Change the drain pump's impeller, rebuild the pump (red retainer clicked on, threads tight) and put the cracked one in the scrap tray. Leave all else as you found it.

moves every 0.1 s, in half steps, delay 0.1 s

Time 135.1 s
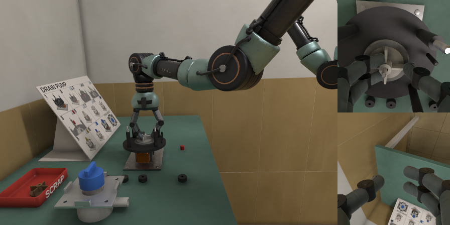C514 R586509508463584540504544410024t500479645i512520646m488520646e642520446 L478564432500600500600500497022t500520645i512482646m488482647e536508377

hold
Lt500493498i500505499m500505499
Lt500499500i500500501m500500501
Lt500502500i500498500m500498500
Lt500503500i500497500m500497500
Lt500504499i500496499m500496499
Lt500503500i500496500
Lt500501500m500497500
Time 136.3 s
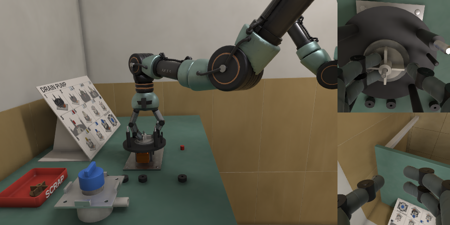C514 R586509508463584540504544410024t500479645i512520646m488520646e642520446 L478564432500600500600500497033t500526645i512476647m488476647e536508377

L501458498
L510444504502500501500
L526440511504500505500
L542434519506500506500
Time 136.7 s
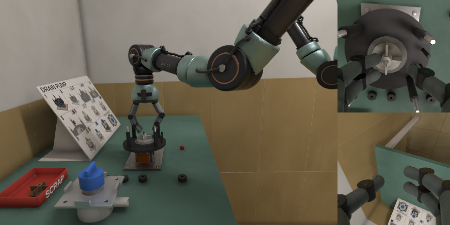C514 R586509508463584540504544410024t500479645i512520646m488520646e642520446 L479556433499600501600501497034t500526645i512475646m488475646e536508377

L554420526506502506500
L555422529506500506500
L552442525506500506500
L546478524
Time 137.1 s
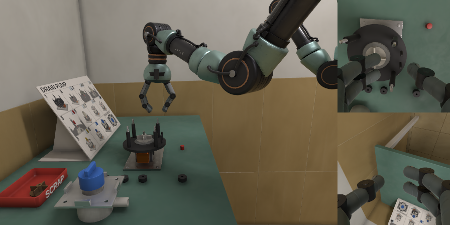C514 R586509508463584540504544410024t500479645i512520646m488520646e642520446 L489540438494600506600506497034t500526645i512475646m488475646e543510381

L542520524499500497500
L542558524495500492500
L543584522494500491500
L543594522495500492500
